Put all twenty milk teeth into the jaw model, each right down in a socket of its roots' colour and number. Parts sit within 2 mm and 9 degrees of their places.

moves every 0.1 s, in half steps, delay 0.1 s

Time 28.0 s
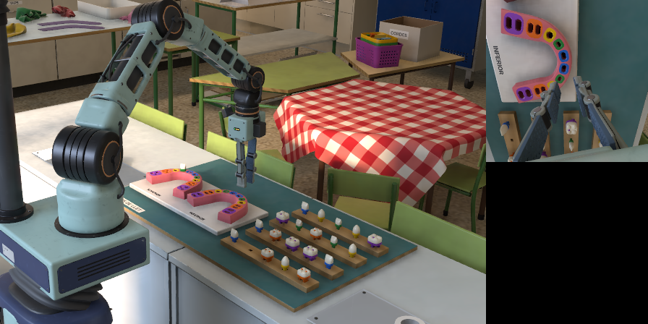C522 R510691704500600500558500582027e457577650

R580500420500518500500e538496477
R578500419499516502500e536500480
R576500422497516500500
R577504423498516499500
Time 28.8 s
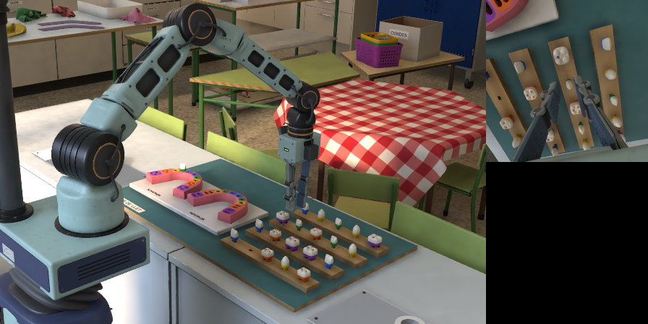C522 R540694673499600500575501566027e475578640

R502512497
hold
R500500500
hold
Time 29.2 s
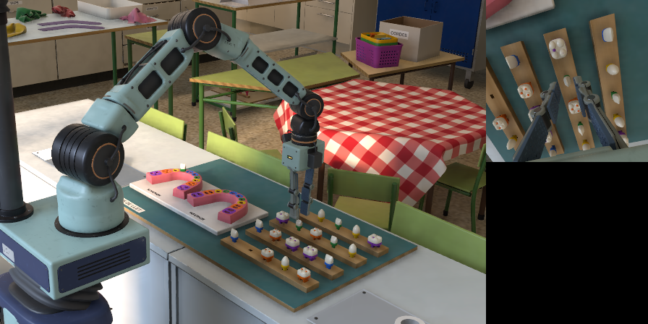C522 R543698671499600500575501566027e477579640

hold
hold
R500514500500502500500
R502528501
R500530500
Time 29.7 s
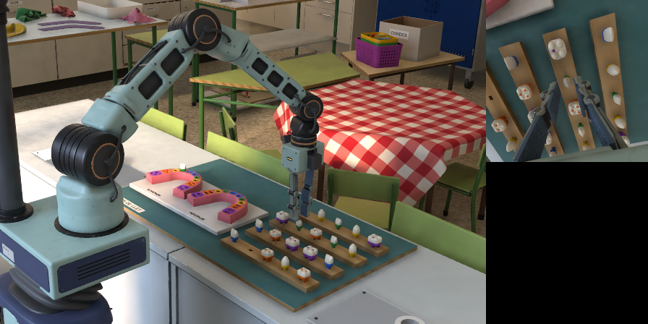C522 R543699671500600500576500565027e477580641

R500524500
R499514502
R499510502501500498481
hold
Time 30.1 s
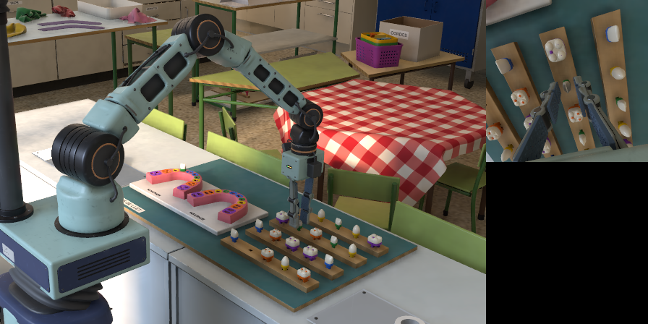C522 R543704671500600500576500565027e478583642

R500502500
R500502500
hold
hold
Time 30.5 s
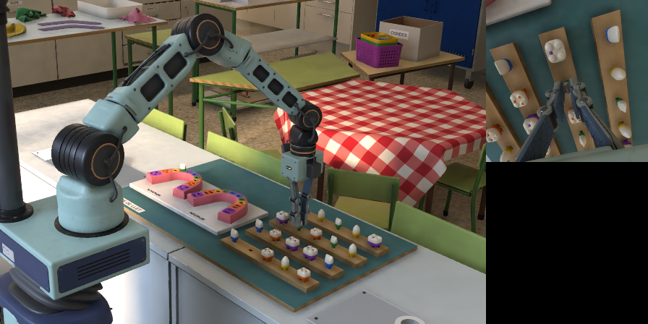C522 R543705671500600500576500565012e478583642

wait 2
R500488500
R500468500
R496438505500504500500e475472496
R487418513499508502500
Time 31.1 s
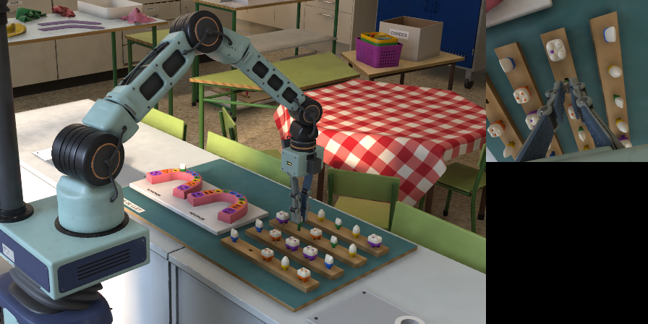C522 R543700671500600500576500565012e477581641

R468422531497512500500
R451442550498516499500
R437470565500516500500
R429490572500516500500
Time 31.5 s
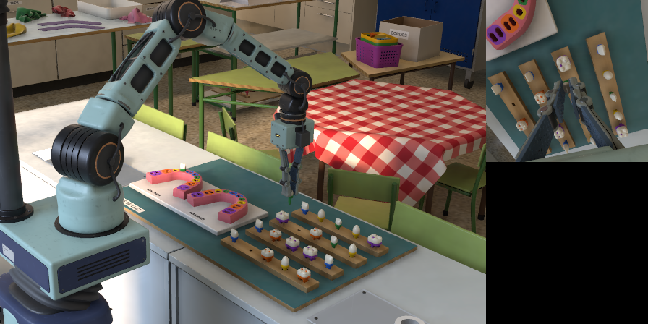C522 R534685679501600500582500557012e468574641

R428502573500518500500
R426502572502518501500e454508533
R426500572502518501500
R425500574500516500500
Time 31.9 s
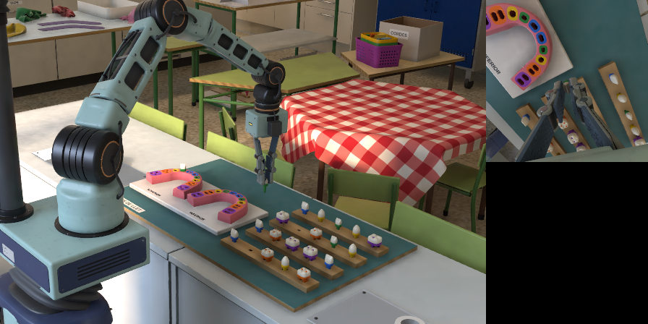C522 R519685695500600500589500546012e458574647

R427500575500516500500
R427500575502518501500
R427500575502518501500
R427500575502516501500
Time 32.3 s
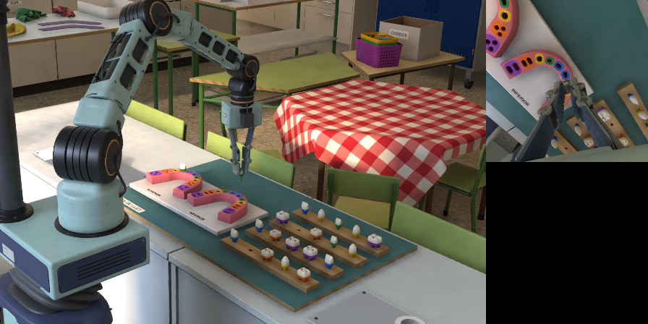C522 R503685711500600500594500533012e449577653

R426502572500516500500e460528529
R426502572500518500500e460532529
R426502572502518501500e464534527
R430500570502516501500
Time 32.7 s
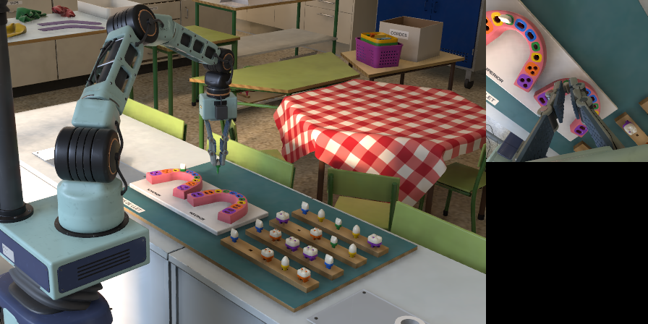C522 R489685725500600499597500523012e441583660

R442504559501512498500
R452508549503508500500
R468510531502504501500
R485510516
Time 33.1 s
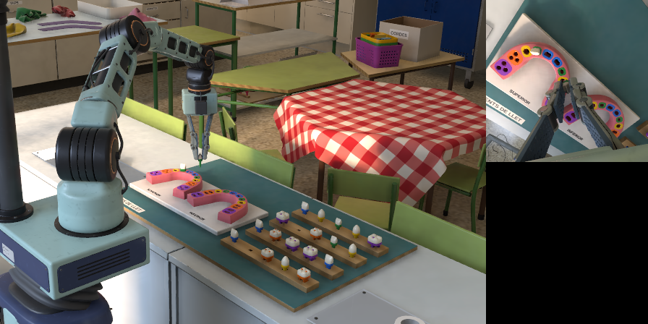C522 R475686738500600500599500513012e435590665

R495508506
hold
R500500500
hold
R500500500
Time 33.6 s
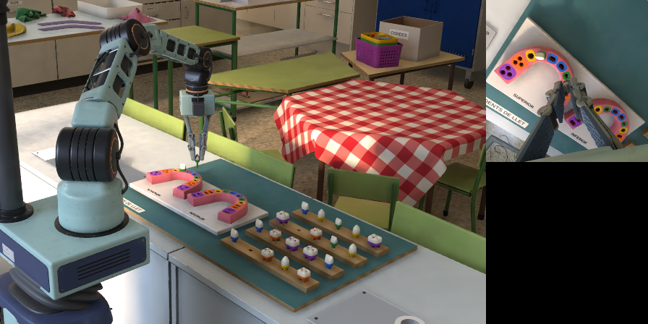C522 R473687741500600500599500513012e435592666

R500510500
R498522499
R498530499
R500530500
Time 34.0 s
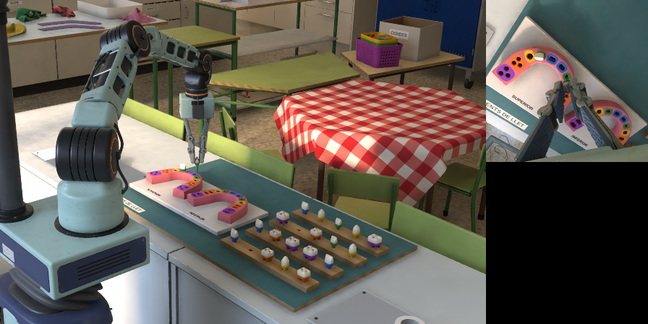C522 R473690740500600500599500513012e435593666

R500530500
R500528500
R500524500
R500520500
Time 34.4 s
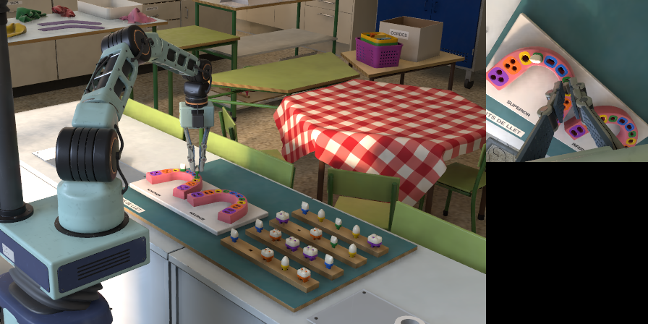C522 R473697741500600500599500513012e435596667

R500518500
R500514500
hold
R500502500
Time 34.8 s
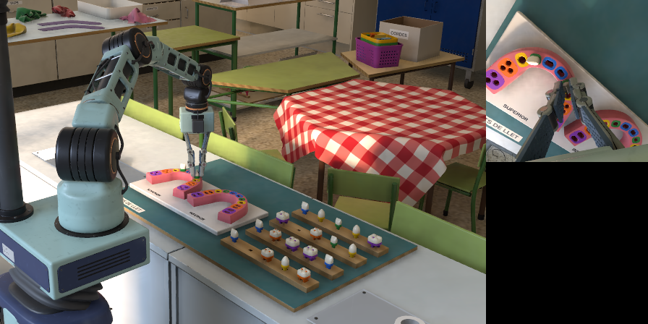C522 R473700741500600500599500513012e436598668

hold
hold
R500502500500500500510
hold
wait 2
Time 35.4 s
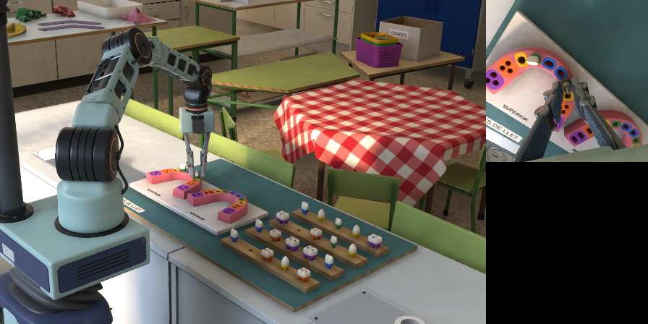C522 R473700741500600500599500513022e436598668

hold
hold
R500484500
R504468498500500500505
R526460482500498500500
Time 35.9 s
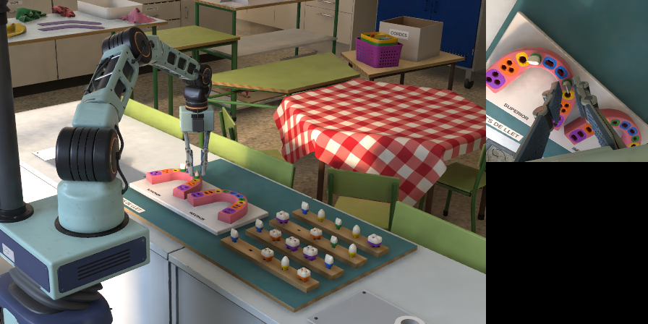C522 R473698741500600500599500513022e436597668

R551464466500494500500
R571478451500490500500e526468482
R583492443500486500500e532474482
R585498439500484500500
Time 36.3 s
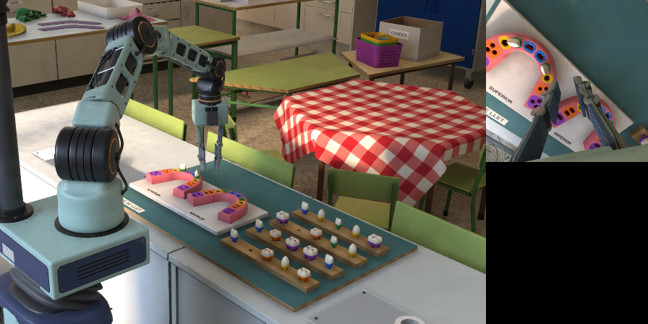C522 R485692732500600500598500518027e439591664

R586500438497484500500
R584500441497484500500
R587502441500484500500
R587500441500486500500
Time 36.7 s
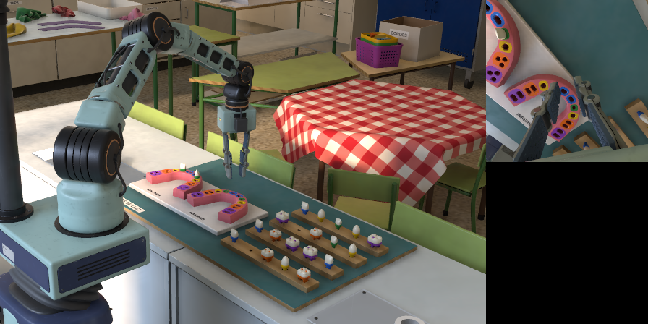C522 R504692719500600500595501530027e449587660

R587498441500486500500e545498482
R585500439498484499500
R585500439498484499500
R585500442500484500500
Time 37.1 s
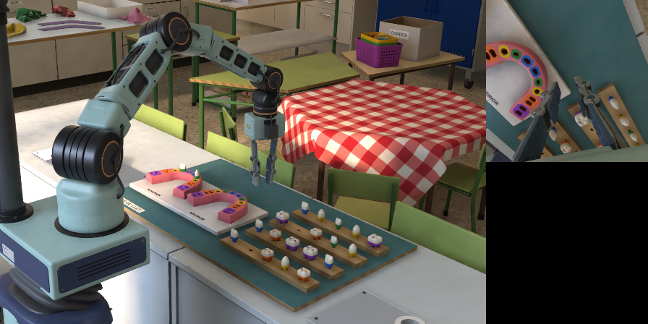C522 R522692706500600500591500541027e460586655

R587500441500484500500
R587500441500484500500
R585500439500484500500
R584502441500484500500
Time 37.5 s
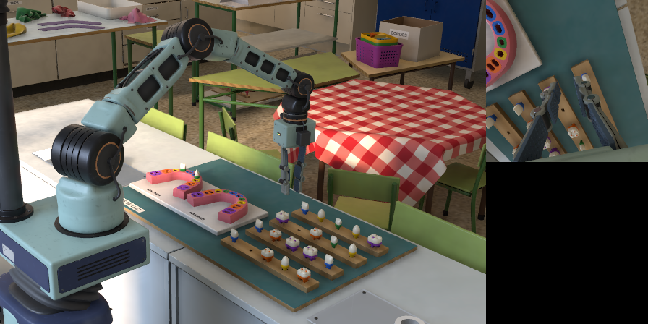C522 R541692693499600500585501552027e472587649

R584502441500484500500e550526475
R583502443500486500500
R579504447500486497500
R566512455500490497500
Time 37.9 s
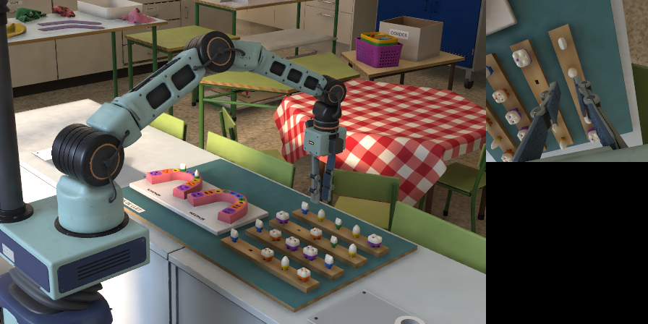C522 R557692682499600500580501560027e484593643

R550522465500494500500
R528526481500496500500
R513522493
R503510500
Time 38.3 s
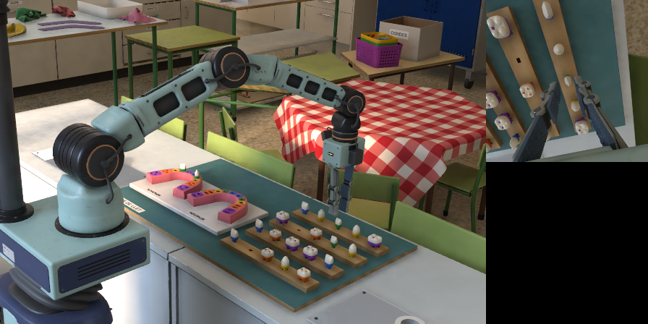C522 R568697674499600500576501565027e493600639

hold
hold
hold
R500514500
R500528500500498500500
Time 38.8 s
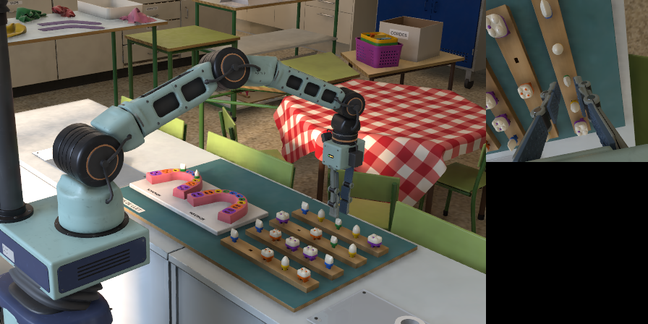C522 R568697673500600500576500565027e493600639

R500532500
R500524500
R500516500
R500510500500500500481
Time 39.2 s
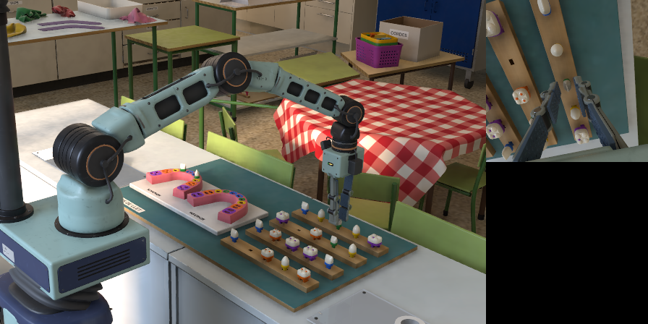C522 R569703673500600500575500566027e494603639

R500504500
R500502500
hold
hold
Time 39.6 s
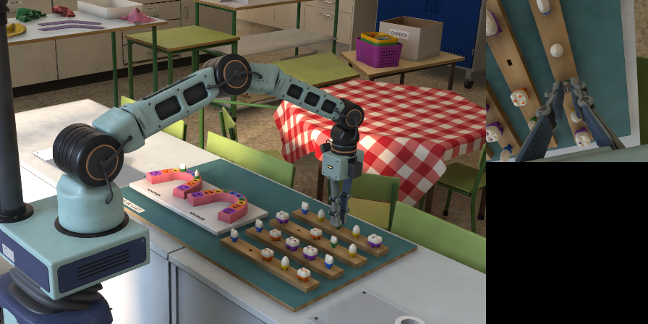C522 R568705673500600500575500566012e494604639

hold
hold
R500486500
R499468502
R495440504500496500500
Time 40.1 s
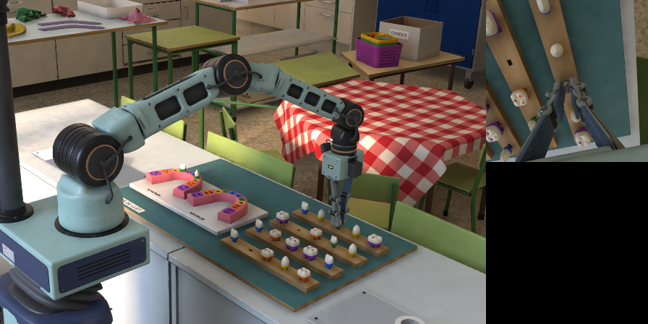C522 R569704673500600500575500566012e494603639

R485422509500492500500
R463424522500486500500
R437446535499482502500e452446516
R420472544499480502500e444452523
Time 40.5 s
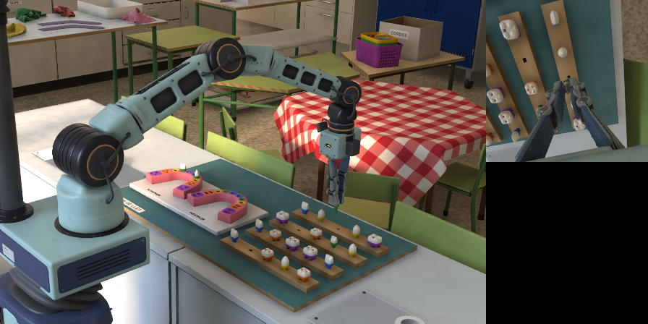C522 R566691675501600500572499569012e489593639

R415490548499480502500e444460523
R414498549500482500500
R411500550500480500500
R411500550499480502500
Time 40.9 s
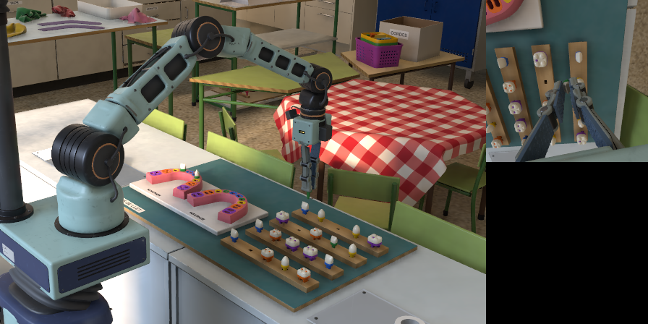C522 R547685686500600500560500580012e477583643

R412500548499480502500
R411500550499480502500
R411500550502482501500
R410500551502480501500e452486516
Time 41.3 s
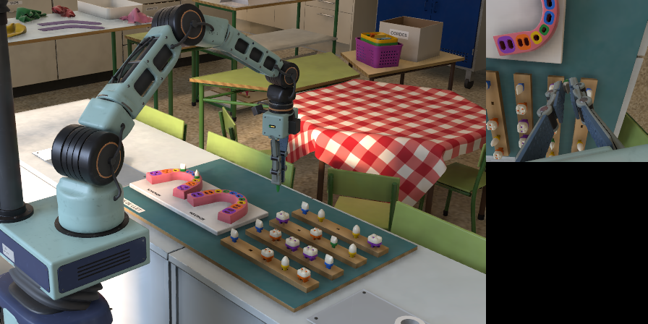C522 R527685697500600500547500588012e466578646

R412500551500480500500
R414500549499482502500
R418502547499482502500
R428504540502486501500
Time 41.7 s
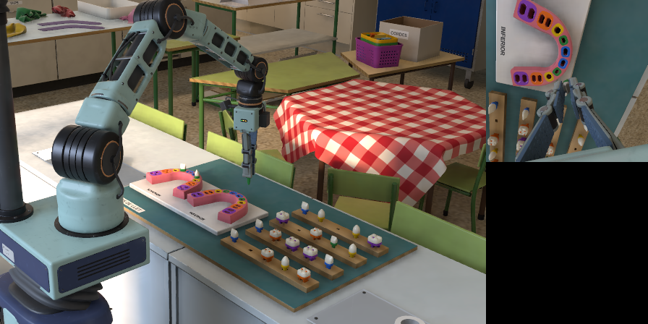C522 R508685708500600500534500594012e457576650

R443506531502490501500
R464508520
R483510512500498500500
R494508505
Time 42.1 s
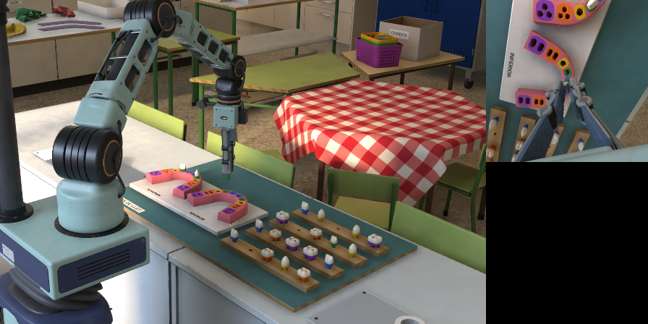C522 R495687715500600500526500596012e451576652

hold
hold
R501510498
R501520498
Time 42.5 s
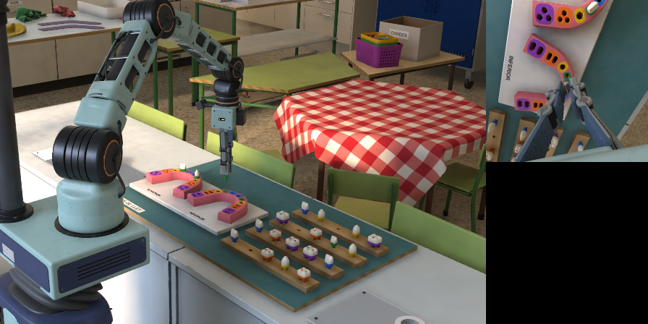C522 R495688716500600500526500597012e451576652

R501528498
R503530500
R500530500e496514512
R500526500
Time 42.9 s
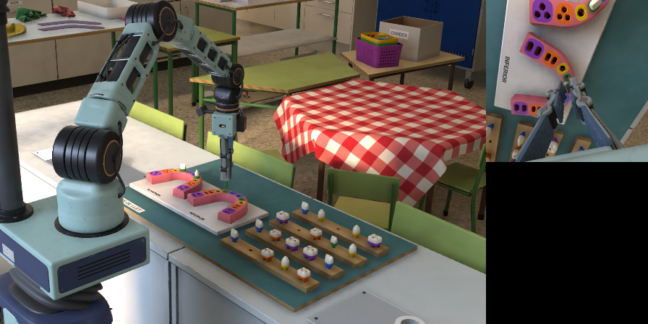C522 R495693716500600500526500597012e452579654

R500524500
R500522500
R500518500
R500512500
